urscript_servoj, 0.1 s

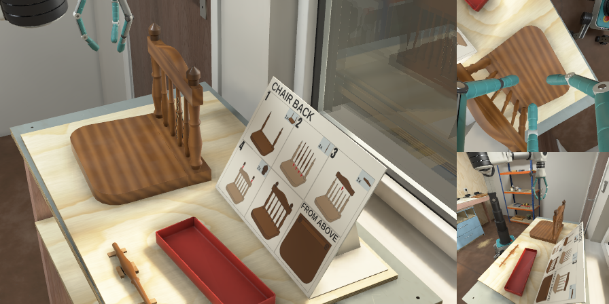R joints 69 97 -62 119 96 -96 -44, 376 -546 362, 0 0 -100, 38 92 0, 48, tips 0 -30 200, 26 15 200, -26 15 200. Torso joints 490. Base. Camera -964 -1198 1018, 81 23 -54, 27 -96 0
servoj([1.2092, 1.6849, -1.0773, 2.0739, 1.6689, -1.6693, -0.7748])
rq_move(185)
set_thumb([0.000, -0.030, 0.200])
set_index([0.026, 0.015, 0.200])
set_middle([-0.026, 0.015, 0.200])
set_torso([0.490])
set_base([0.000, 0.000, 0.0000])

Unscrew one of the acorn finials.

servoj([1.1872, 1.6824, -1.0664, 2.0151, 1.6524, -1.6650, -0.3388])
set_thumb([0.000, -0.031, 0.200])
set_base([0.000, 0.000, 0.0001])
